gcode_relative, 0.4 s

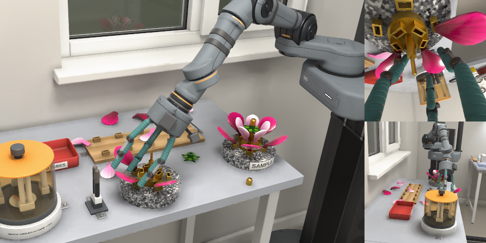R 755 203 81, 60 14 -79, -51 83 -24, 75. Base. Camera 950 1155 746, -28 -84 -47, -96 28 7

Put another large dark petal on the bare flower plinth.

G91 G1 X-46.1 Y-34.8 Z34.8 A-0.1 B0.6 C-4.3 S74.9
